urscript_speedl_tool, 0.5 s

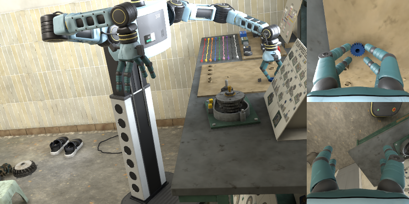R -114 362 1102, 0 100 0, 63 0 78, 112, tips 19 -66 131, 19 66 131, -19 66 131, -19 -66 131. L 513 635 1701, 0 100 0, -100 0 4, 29, tips 19 23 130, 19 -23 131, -19 -23 130, -19 22 130. Base. Camera 677, -6 37 93, 99 16 0

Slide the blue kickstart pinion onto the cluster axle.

speedl(in_tool([0.000, 0.000, 0.000, 0.00, 0.00, 0.00]), a=5) # right
rq_move(0) # right
set_thumb([0.000, 0.000, 0.000]) # right
set_index([0.000, 0.000, 0.000]) # right
set_middle([0.000, 0.000, 0.000]) # right
set_ring([0.000, 0.000, 0.000]) # right
speedl(in_tool([0.000, 0.000, 0.026, 0.00, 0.00, 0.00]), a=5) # left
rq_move(198) # left
set_thumb([0.000, 0.003, 0.004]) # left
set_index([0.000, -0.008, 0.003]) # left
set_middle([0.000, -0.006, 0.003]) # left
set_ring([0.000, 0.009, 0.003]) # left
set_base([0.000, 0.000, 0.000])
